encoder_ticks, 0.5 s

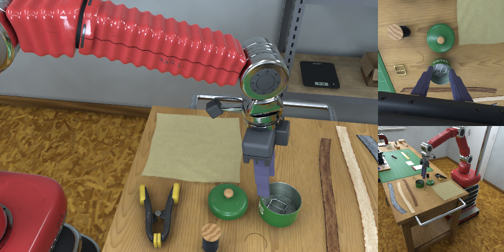R joints -11 28 80 -2 62 24, 672 119 100, 17 0 -99, 20 98 3, 44. Camera 585 -366 682, -11 73 -67, 99 14 -1
1921,2367,2959,2024,2758,2317,44

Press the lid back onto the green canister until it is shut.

1915,2186,3298,2057,2422,2042,41
